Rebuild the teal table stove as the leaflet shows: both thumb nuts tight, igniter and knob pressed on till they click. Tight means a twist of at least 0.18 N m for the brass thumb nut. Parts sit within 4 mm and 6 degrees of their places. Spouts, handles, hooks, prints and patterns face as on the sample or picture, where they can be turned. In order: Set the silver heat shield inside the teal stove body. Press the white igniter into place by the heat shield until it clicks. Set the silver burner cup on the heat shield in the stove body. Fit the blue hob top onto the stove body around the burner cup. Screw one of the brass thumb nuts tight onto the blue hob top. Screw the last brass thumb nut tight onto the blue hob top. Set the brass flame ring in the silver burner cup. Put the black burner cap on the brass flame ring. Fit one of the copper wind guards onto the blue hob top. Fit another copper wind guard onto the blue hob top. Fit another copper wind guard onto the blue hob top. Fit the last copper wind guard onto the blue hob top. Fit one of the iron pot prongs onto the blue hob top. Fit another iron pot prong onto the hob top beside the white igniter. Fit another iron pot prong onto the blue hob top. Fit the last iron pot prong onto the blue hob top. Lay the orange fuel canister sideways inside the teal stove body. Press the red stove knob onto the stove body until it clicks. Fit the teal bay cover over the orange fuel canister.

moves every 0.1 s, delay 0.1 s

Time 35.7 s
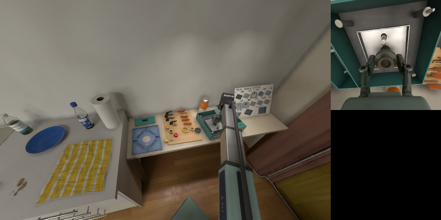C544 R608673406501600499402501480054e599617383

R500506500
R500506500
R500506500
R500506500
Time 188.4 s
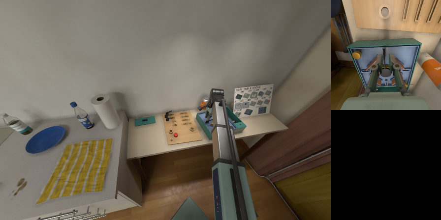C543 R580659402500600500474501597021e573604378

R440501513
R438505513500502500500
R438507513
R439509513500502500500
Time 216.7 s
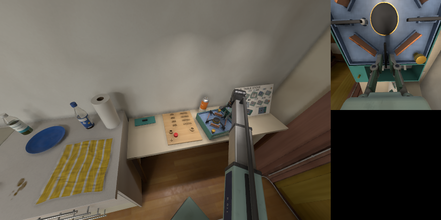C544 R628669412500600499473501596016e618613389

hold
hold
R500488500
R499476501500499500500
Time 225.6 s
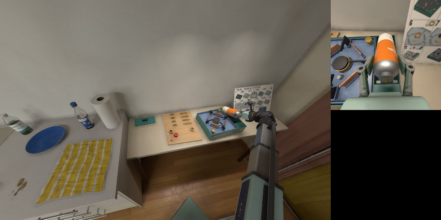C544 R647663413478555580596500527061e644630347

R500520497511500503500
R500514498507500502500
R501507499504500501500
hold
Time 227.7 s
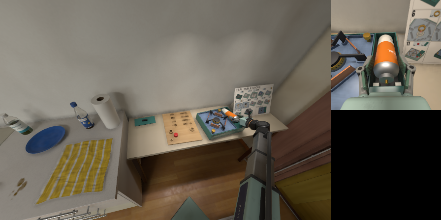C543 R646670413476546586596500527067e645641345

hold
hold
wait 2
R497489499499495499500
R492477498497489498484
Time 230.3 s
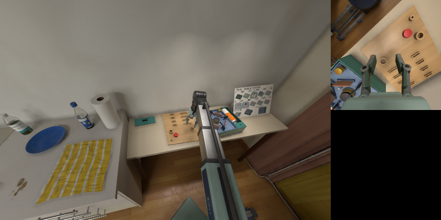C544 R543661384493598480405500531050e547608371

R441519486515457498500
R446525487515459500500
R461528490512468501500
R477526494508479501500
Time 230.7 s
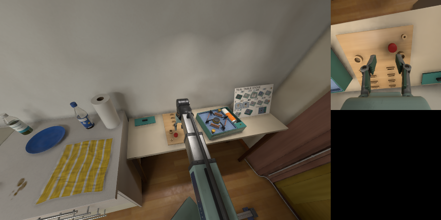C543 R524669380501600497402501482050e527614357

R491518498504489501500
hold
hold
hold
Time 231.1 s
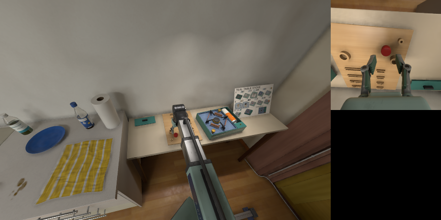C544 R521674379501600500404501472050e525618354

R500500500
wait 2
R500512500500501501500
R500523500500502501500
R500530500
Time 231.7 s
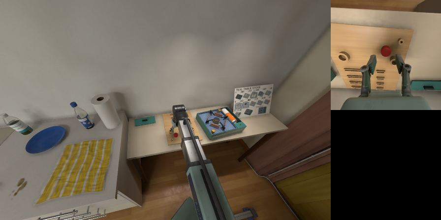C543 R521677379500600500404500473050e525621354

R500528500
R500519500
R500509500
hold
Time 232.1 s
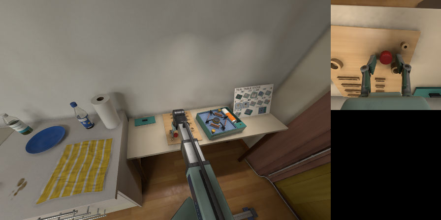C544 R521685379500600500403500474050e525627354

hold
R500500500500500500460
R500500500500500500460
R500500500500500500460
R500500500500500500466
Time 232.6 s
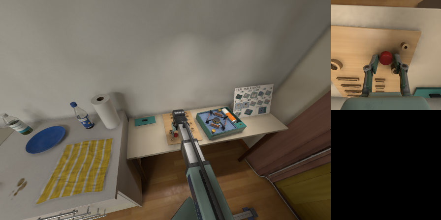C543 R521685379500600500403500474033e525627354

hold
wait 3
R503490500
R509480501
R524471503500501500500
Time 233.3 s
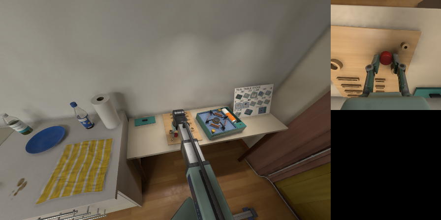C544 R522683379500600500403500474033e526625354

R539470505
R551472506
R557476507
R560480507500501500500
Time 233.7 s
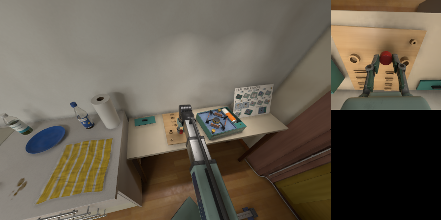C543 R536673381499600500403499475033e540616356

R562482507
R562483507
R562484507499501499500
R562485507
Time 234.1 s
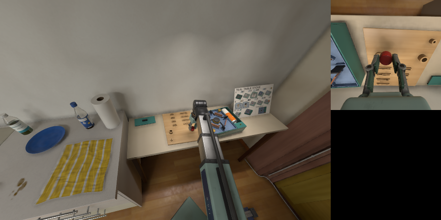C543 R558666383499600500403499476033e559611359

R562485507500501499500
R562486507
R562486507500501500500
R562486508
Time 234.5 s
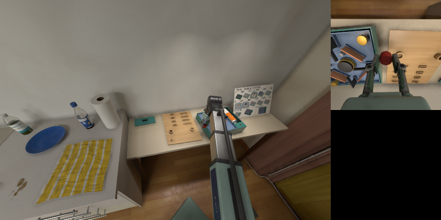C543 R580661386499600500403499477033e578606362

R562486508500501499500
R562485507
R563485507500501499500
R563486507500501499500
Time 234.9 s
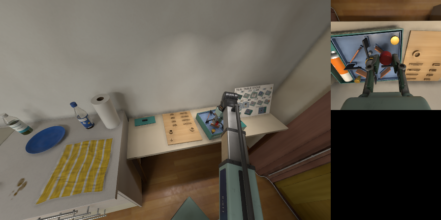C544 R603656389499600500403500478033e598601366

R563488508
R562490507
R563493507500501499500
R563499507
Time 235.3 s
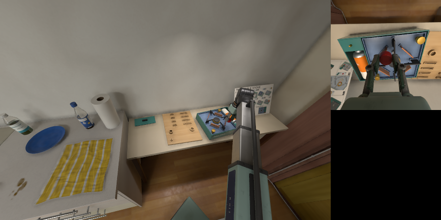C544 R625652391500600500402500479033e618598369

R561506507500502500500
R554518506
R545528505
R529533503
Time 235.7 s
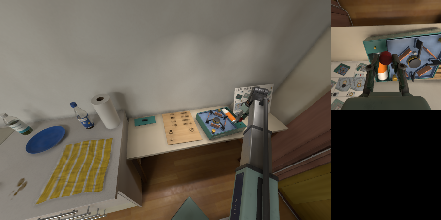C543 R646655394500600500402500481033e636602373

R515530502
R505519500
hold
hold
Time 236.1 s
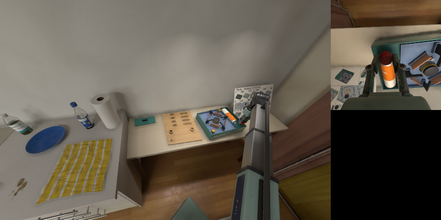C544 R652664394500600500402500481033e639609373

hold
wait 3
R500501500
R500503500
R500505500499500499500
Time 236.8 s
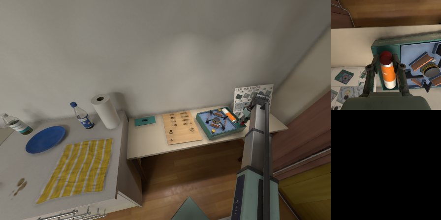C543 R652665394500600500402500481033e639610373

R500505500
R500505500
R500506500500500500500
R500507500
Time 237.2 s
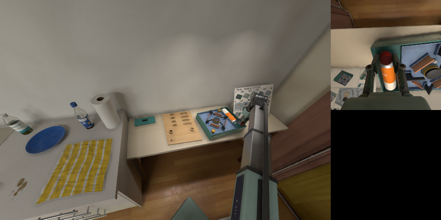C543 R652666394501600499402501481033e639611373

R500507500
R500505500
R500503500
hold
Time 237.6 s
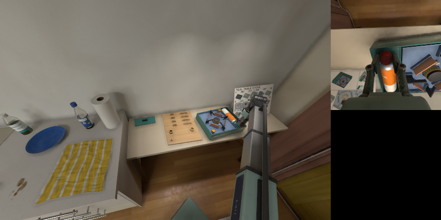C543 R652668394501600499402501481033e639613373

hold
R500503500
R500505500
R500508500
R500510500
R500512500
R500514500
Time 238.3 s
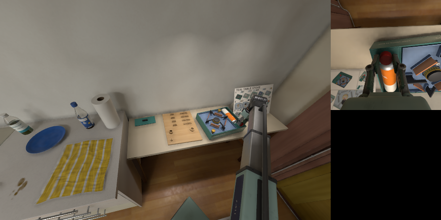C543 R652669395501600500402501481033e639613374

hold
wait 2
R500506501
R500500501
R500499501
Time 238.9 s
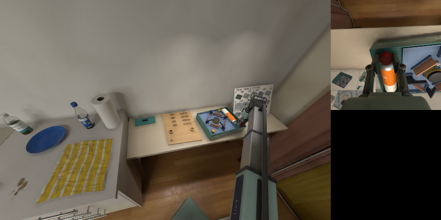C543 R652669394501600500402501481033e639613374

hold
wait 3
R500498500500500501512
hold
hold
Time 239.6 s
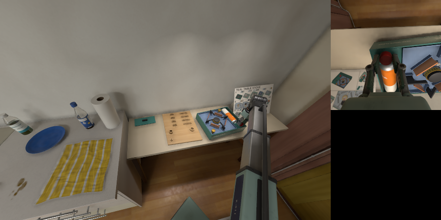C544 R652669394501600499402501481039e639613373

hold
hold
hold
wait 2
R499489500500499500500
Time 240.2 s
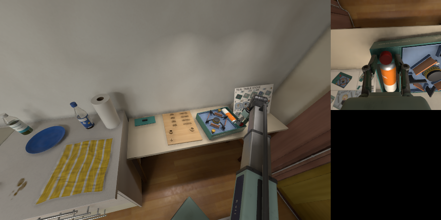C544 R652668394500600499402500481045e639613373

R495477501500497500500
R482467502500493500500
R467466504500490500482
R451473506500487500500
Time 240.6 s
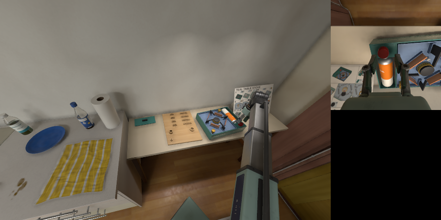C544 R647659395500600499404500474045e634604374

R441483507500486500500
R436492508500485500500
R435498508500485500500
R435502509500485500500
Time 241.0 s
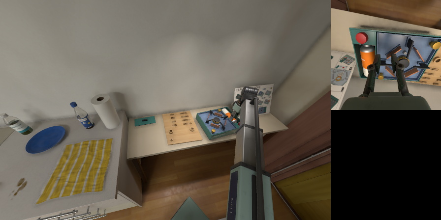C543 R625654397501600499410500457027e614600375

R435505509500485500500
R435506508500485501500
R435507507500486501500
R435507507500486501500
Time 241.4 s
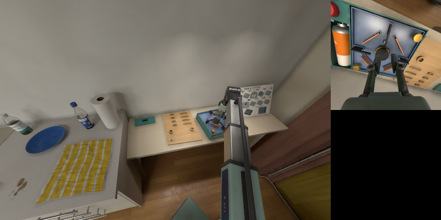C543 R601656400501600499419500441027e594602377

R434507508500485500500
R434507508500484500500
R434507508500485500500
R435508508500485501500
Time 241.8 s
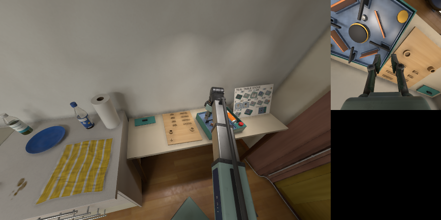C543 R578659403501600499432500427027e573604379

R435508508500486501500
R435507508500485501500
R434507508500485501500
R434507508500485500500
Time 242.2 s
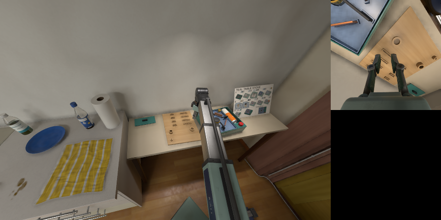C543 R554661406501600500447500415027e553607382

R435508508500485500500
R435508508501485500500
R435507508501486500500
R435507507500486501500
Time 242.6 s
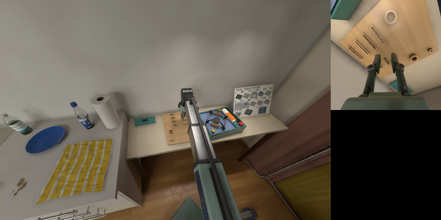C544 R531664409501600500463501407027e532609384

R435506507500485501500
R435507507500485501500
R434507508500485501500
R434508508500485501500
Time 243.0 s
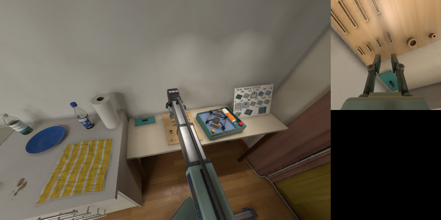C543 R507666411501600500481500402027e512611387

R434508509500485501500
R435507508500485501500
R435507508500485500500
R435508508500485500500
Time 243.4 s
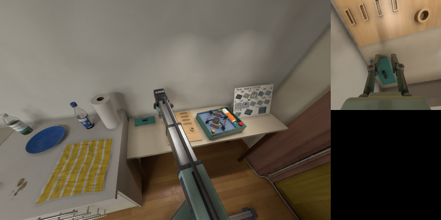C544 R484669414500600500499500400027e491613391

R435509508500485500500
R438510507500486501500
R443510506499487501500
R456511505499491500500
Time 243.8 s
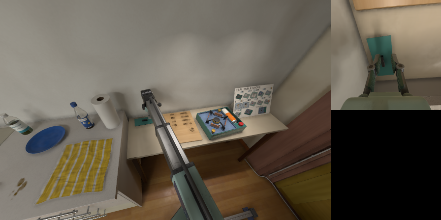C543 R461672417500600500517500401027e471616394

R470511504499494500500
R484507502
hold
hold
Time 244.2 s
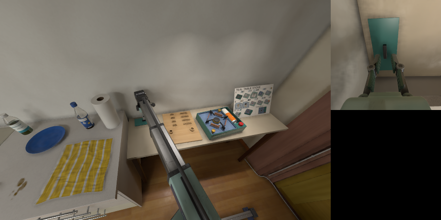C544 R453675418501600499523499403027e463619396

hold
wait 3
R500512501501500500500
R501523502
R501531502501500500500
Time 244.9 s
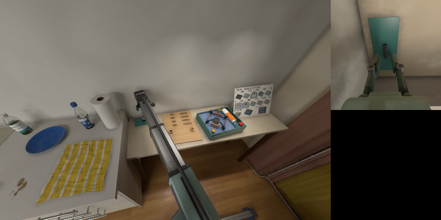C543 R453677418500600500522500403027e464622396

R501528501
R500519500
hold
hold
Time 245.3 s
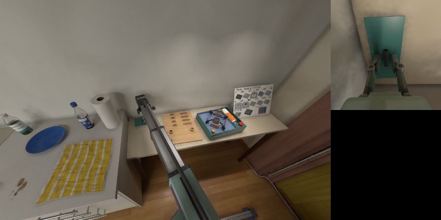C544 R454686419500600500522500403027e464629396

hold
R500500500500500500472
hold
hold
hold
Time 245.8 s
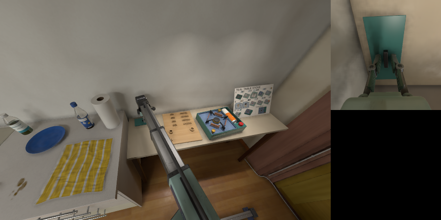C543 R453686419500600500522500403011e464629396

hold
hold
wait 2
R502489500500502500500
R505477499500504500500
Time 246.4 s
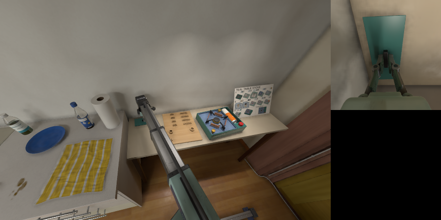C544 R454686419500600500522500402010e464628396

R518465500500507500500
R532460500500509500500
R547462501500512500500
R555468501500513500500
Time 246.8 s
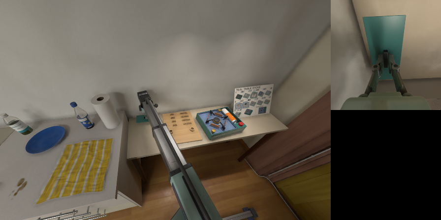C544 R463673419500600500511500401010e473617395

R561476501500514500500
R562483501500514500500
R563486501500514500500
R564489501500514500500
